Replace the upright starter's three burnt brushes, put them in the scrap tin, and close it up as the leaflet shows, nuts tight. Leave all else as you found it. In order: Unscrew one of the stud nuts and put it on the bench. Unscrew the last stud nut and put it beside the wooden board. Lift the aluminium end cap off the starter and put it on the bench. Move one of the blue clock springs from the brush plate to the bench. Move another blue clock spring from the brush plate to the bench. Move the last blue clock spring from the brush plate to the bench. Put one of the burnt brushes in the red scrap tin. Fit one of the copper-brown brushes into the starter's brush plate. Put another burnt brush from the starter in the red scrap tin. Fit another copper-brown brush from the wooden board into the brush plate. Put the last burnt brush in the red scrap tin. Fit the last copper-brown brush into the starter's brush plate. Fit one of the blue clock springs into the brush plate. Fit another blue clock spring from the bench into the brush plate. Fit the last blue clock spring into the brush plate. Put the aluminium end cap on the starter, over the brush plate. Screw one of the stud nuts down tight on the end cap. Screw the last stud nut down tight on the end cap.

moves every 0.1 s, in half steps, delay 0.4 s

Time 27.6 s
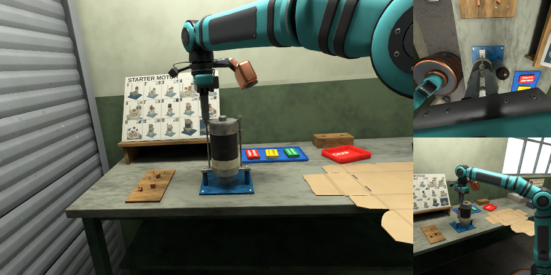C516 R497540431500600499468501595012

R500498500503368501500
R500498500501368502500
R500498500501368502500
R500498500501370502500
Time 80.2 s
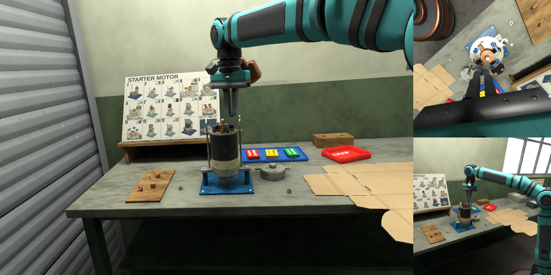C516 R518538434500600500411500546010

R401538454500416500500
R398562456499406503500
R400582460499402503500
R406604468499400503500
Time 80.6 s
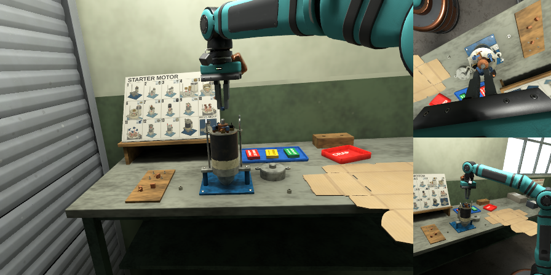C516 R509533430500600500403500524010

R412620474501398502500
R421632482501400502500
R430638489499406503500
R443638493498416501500
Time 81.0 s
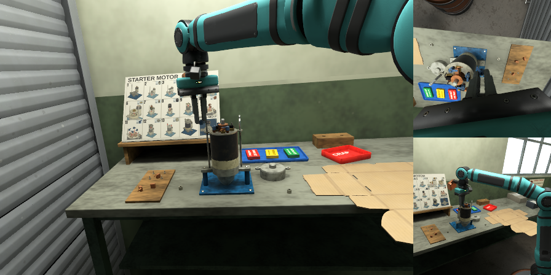C516 R492543422500600500405500469010

R455634498498426501500
R466620501501440502500
R476602502501456502500
R489578501501474502500
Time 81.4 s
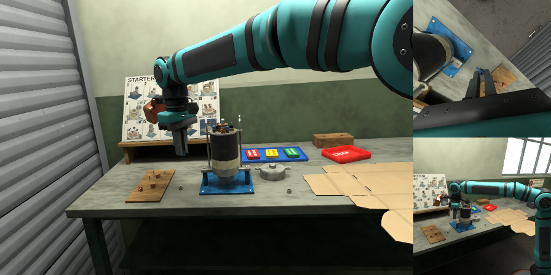C516 R477565418500600500440500420010

R497556499
R502534499
R502522499
R503512501
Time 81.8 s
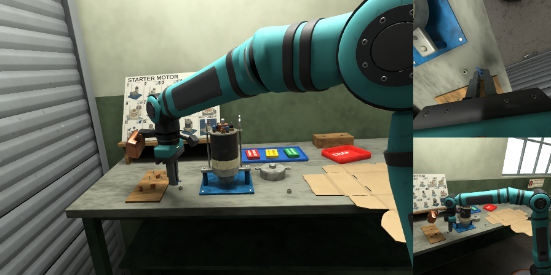C516 R469590418500600500479500402010

hold
hold
R502498499500500500510
R502498499500500500508
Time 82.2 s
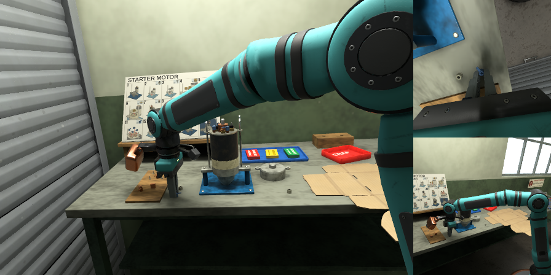C516 R469597418500600500481500402010

R502496499
R503492498
R503486498
R502480499
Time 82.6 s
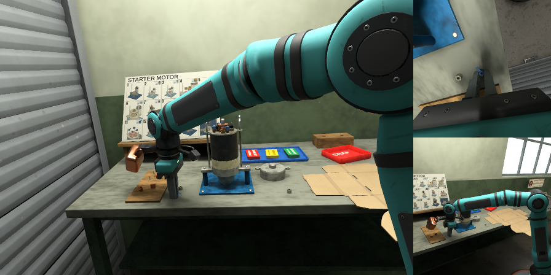C516 R469597418500600500481500402020

R502468499
R503454501
R509434504500502500500
R517414509500504500497
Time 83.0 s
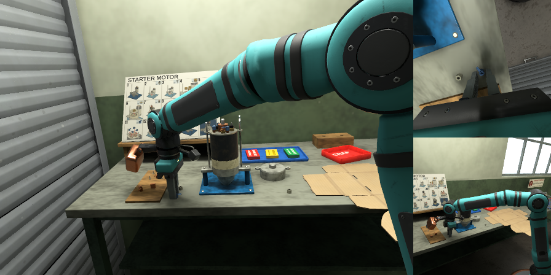C516 R469596418500600500481500402018

R526394518500508500500
R534382524500510500500
R543372528500512500500
R550368532500512500500
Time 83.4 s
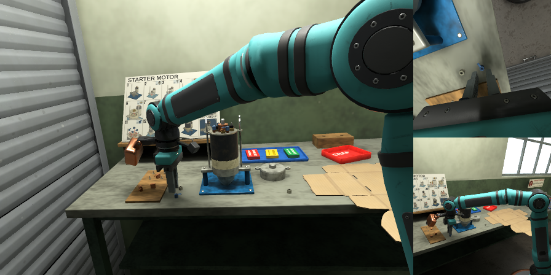C516 R469590419500600500481500402018

R559366536500514500500
R563370536500516500500
R571378536500516500500
R574390534500516500500
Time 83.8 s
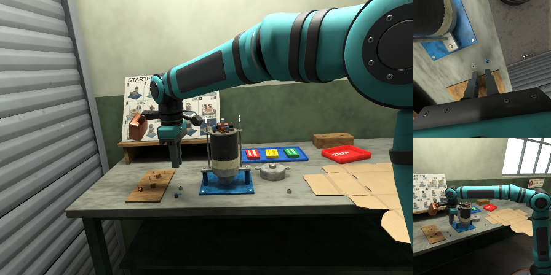C516 R474570423500600500476500403015

R578410532500516500500
R578430530499516498500
R575456524499514498500
R569476521501512497500
